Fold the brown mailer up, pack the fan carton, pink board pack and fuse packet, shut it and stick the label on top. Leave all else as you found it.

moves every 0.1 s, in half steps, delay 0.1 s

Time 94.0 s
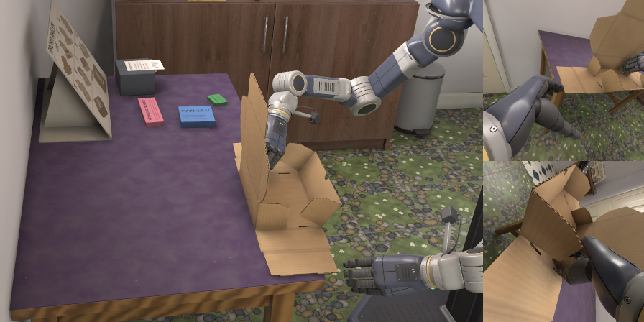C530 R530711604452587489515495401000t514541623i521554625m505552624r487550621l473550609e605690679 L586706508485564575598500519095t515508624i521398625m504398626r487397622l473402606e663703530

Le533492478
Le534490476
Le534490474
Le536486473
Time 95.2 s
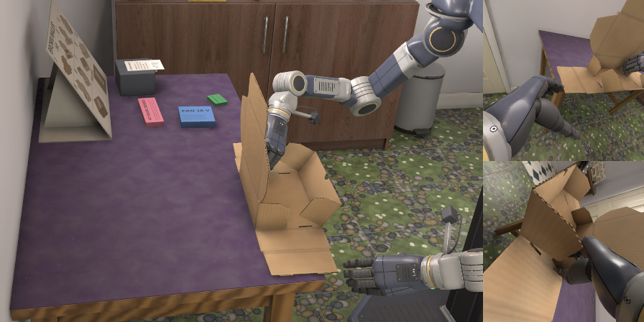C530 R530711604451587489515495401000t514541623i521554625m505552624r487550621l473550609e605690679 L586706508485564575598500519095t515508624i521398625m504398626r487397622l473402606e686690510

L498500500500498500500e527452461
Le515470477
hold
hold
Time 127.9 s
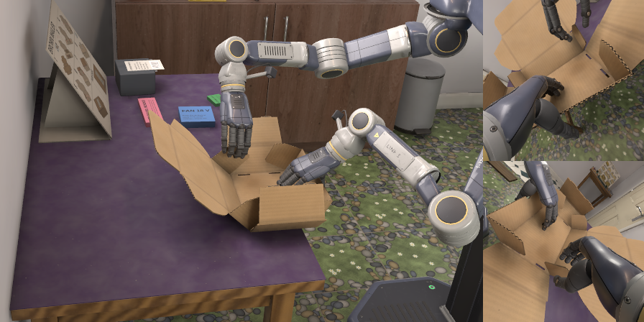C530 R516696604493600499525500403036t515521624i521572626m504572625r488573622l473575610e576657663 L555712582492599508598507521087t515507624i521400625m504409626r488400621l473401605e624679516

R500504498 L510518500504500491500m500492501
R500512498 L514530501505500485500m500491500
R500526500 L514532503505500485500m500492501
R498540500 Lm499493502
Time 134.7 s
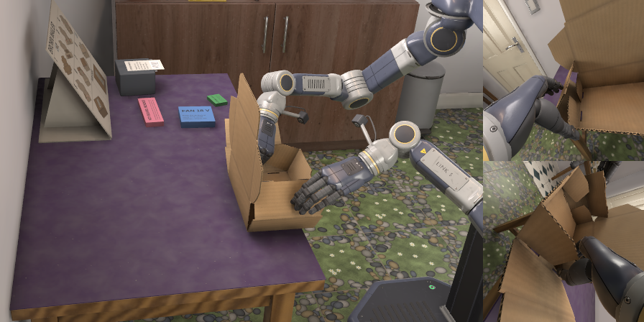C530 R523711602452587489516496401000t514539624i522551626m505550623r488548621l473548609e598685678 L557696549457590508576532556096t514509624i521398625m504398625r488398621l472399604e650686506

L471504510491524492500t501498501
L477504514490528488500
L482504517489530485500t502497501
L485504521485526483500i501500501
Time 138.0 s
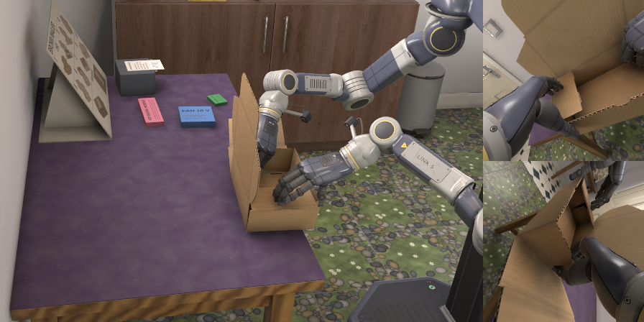C530 R524711603453588491514497401000t515539624i523551626m505550623r488548621l473548609e599686678 L551698555470595501593529524096t515508624i521397624m505395624r488398621l472399604e639676500

hold
Lm498514503
Lm498514503
R498502498t502529486m500495498 Lm498515503
hold
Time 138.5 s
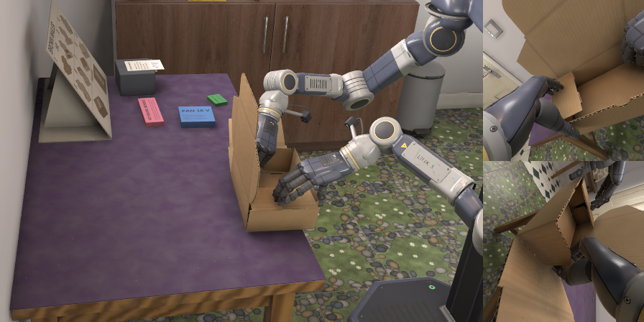C530 R524711603453588490514497401000t515539624i523552626m505550623r488548622l473548609e599686678 L551698555470595501593529524096t515508624i521398625m505395625r488398621l472399604e639676500

Lm498516503
Lm498517503
Rt501527488i496481492
Rt500514495i498491497m500498499r500498499 Lm497517503
Rt500500499i500501500m500501500r500501500 L500528498m497518503
R498502498t500499500i500502501m500502500r500502500l500502500
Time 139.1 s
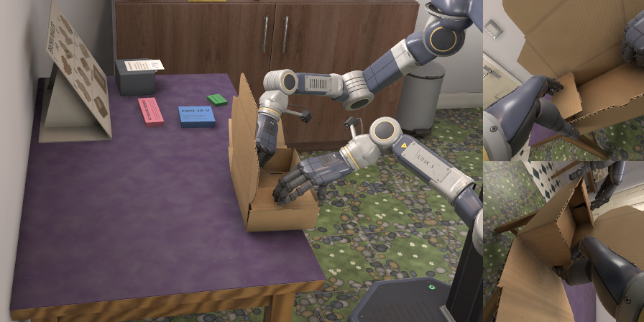C530 R524710603453588491514497401000t515537624i522551626m505550624r487548622l473548609e599686678 L551698555470595501593529524096t515508624i521398625m504396625r488398621l472399604e639676500

Rt500498500i500505501m500503500r500503500l500503500 Lm498519503
Rt500498500i500505501m500504500r500504500l499505500 Lm499519502
Rt500492500i500511500m500509501r501508499l499515501
R502496500501498488500t500485500i500521498m500515501r500519500l499521501 L503530496
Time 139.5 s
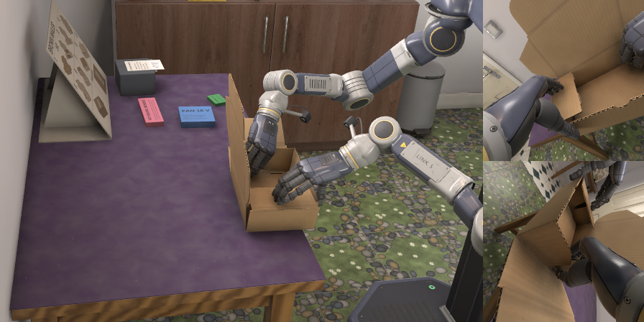C530 R524711603453588490514497401006t515534624i522555627m505554624r488552621l472552609e599686678 L551697555470595501593529524095t515508624i521398625m503397625r488398621l472399604e639675500

R507488504498498473500t500479500i498531495m500524501r500521501l500526500 Lm499519502
R507480504495498464500t501475500i498521498m500519501r500522501l499520500
R507476506494498462500t501477499i499511500m499515500l501514499 Lm500519502
R505472505494498462500t501483499i500501502r500511500
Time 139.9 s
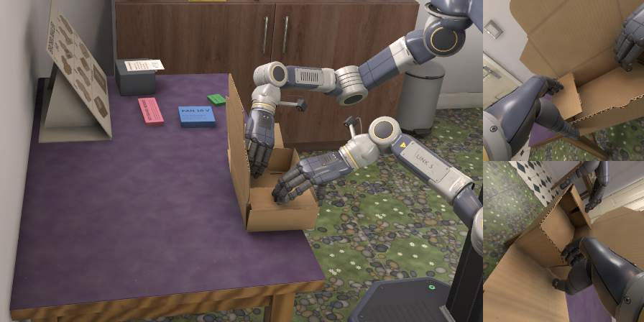C530 R526708603472595488515491401056t515511624i521585624m505579625r488577622l471582610e594682677 L550697555469595501592529524095t515508624i521398625m503397625r488398621l472399604e639675500

R505472503495498464500t501490498l501504500 Lm500519502
R514474503494498468500t500502500l500502500
R524482503496498473500t500509501 Lm499520502
R534488495497498483500t499510501
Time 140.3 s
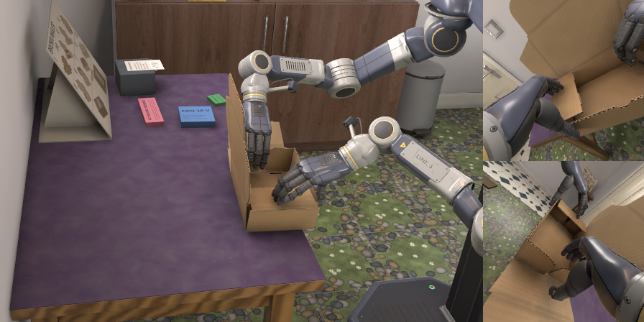C530 R530702604497598483513483402069t515501623i521585625m504584625r488585622l472587609e588676675 L550697554469595501592529524095t515508624i521398625m504397625r488398621l472399604e639675500

R540494486499500494500
R536500473
R527502459 Lm500520502
R517484477e496496499
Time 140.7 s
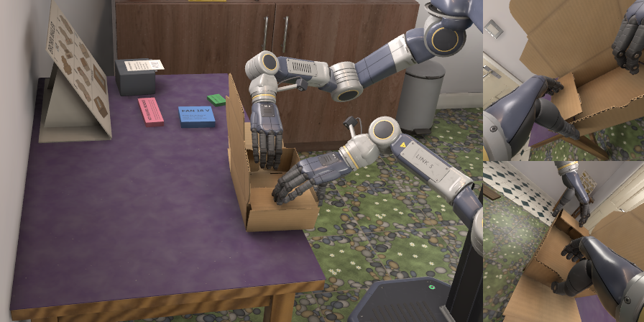C530 R538701600502598482512482402061t515509624i521585625m504584625r488585622l472587609e590678675 L550697555470595501592529524096t515508624i521398625m504397625r488398621l472399604e639676500

R509458516e494484519
R501444543 Lm499521502
R500448547498502498500 Lm499521502
R504462542498510491500
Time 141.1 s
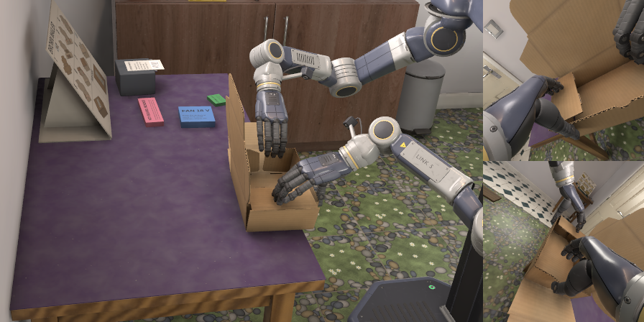C530 R539692604502598482512482402061t515509624i521585625m504584625r488585622l472587609e590676677 L550697555469595501592529524095t515508624i521398625m504397625r488398621l472399604e639675500

R505476534495522485500
R504488527492528482500
R505494526492528482500
R507498526492528482500
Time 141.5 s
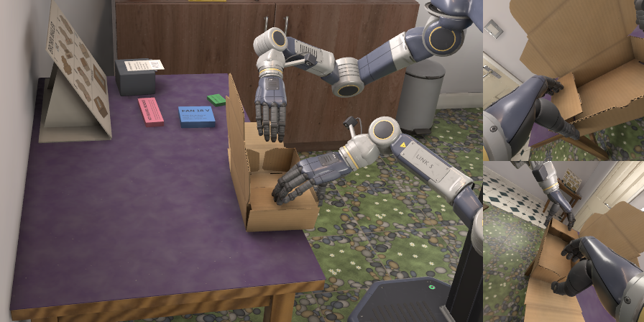C530 R541687611509597476494477403061t515509624i521585625m504584625r488585622l472587609e593678682 L550697555469595501592529524095t515508624i521398625m504397625r488398621l472399604e639675500

R507498526490530481500
R507498524490530480500 Lm500522502
R507496524492528480500
R507496524492528482500
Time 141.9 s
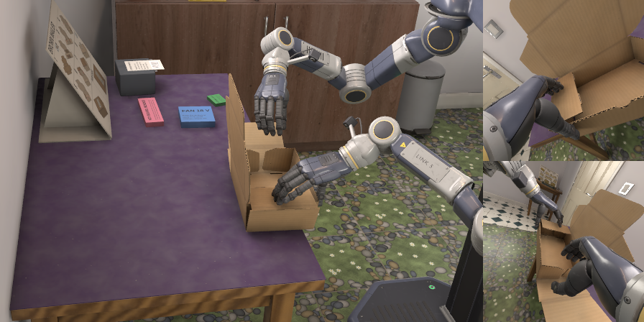C530 R543686617517593467469473409061t515509624i521585625m504584625r488585622l472587609e600683685 L550697555469595501592529524095t515508624i521398625m504397625r488398621l472399604e639675500

R507498524492528482500e532520513
R507498526492528482500
R507498526492528482500
R507498524492528482500
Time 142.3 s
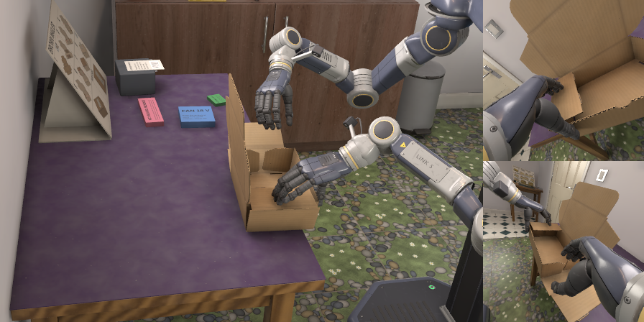C530 R544685622520588456447473420061t515509624i521585625m504584625r488585622l472587609e607688687 L550697554469595501592529525095t515508624i521398625m504397625r488398621l472399604e639675500

R509496524492528480500
R509498526492528480500
R509498526492528482500 Lm499523501
R509498524492528482500
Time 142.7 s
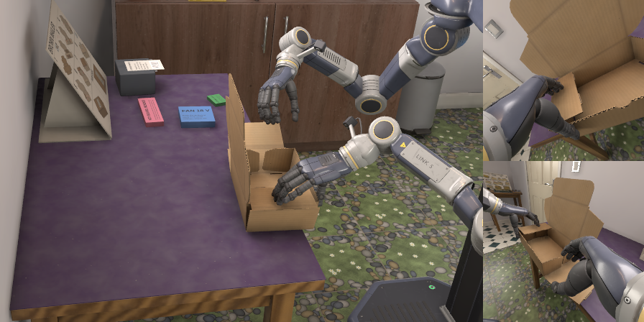C530 R546685628522581446427477436061t515509624i521585625m504584625r488585622l472587609e614692687 L550697554469595501592529525095t515508624i521398625m504397625r488398621l472399604e639675500

R509496524492530482500
R509496524492530482500
R509498524490528481500
R509498524492528482500
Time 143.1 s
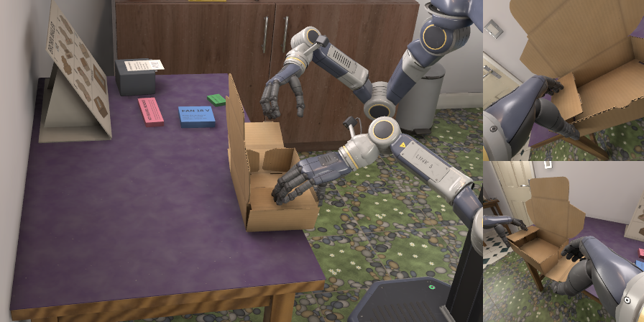C530 R548684633519574436412484455061t515509624i521585625m504584625r488585622l472587609e621696685 L550697554469595501592529524095t515509624i521398625m504398625r488398621l472399604e639675500

R509498524492528480500
R507500526492528480500e526510495 Lm499523502
R506508528492528482500e528510494
R501522535493520486500
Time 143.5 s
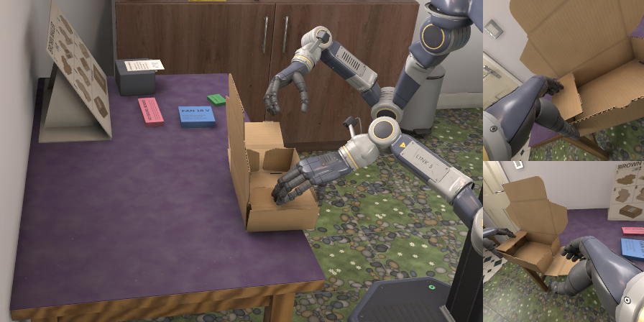C530 R550683639515567427403495476061t515509624i521585625m504584625r488585622l472587609e627699683 L550697554469595501592529524095t515509624i521398625m504398625r488398621l472399604e639675500

R493540545495510493500
R487556554499504496500
R483570560
R486556546502500500500
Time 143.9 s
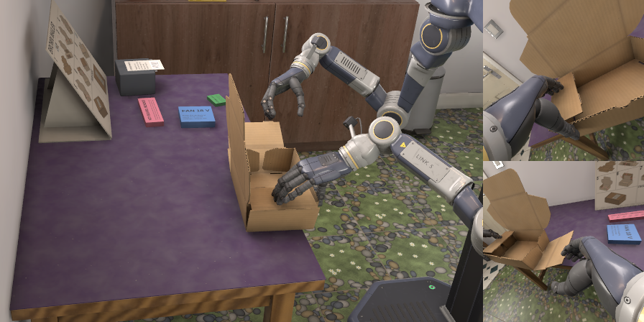C530 R548693650512564424401500484061t515509624i521585625m504584625r488585622l472587609e632701681 L550697555469595501592529524096t515508624i521398625m504397625r488398621l472399604e639675500

R492526521
R498504502
hold
Lm500524501
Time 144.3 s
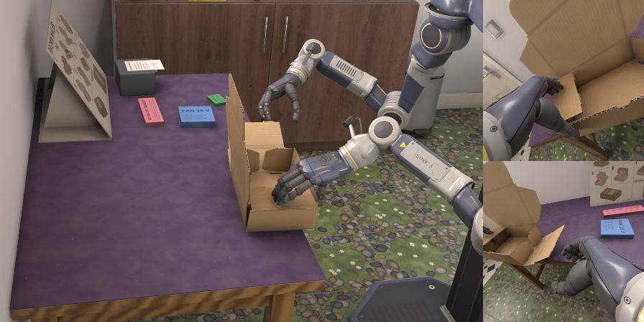C530 R547698654512564424401500484061t515509624i521585625m504584625r488585622l472587609e633701681 L550697555469595501592529524096t515508624i521398625m504398625r488398621l472399604e639675500

hold
hold
R501500496
hold
hold
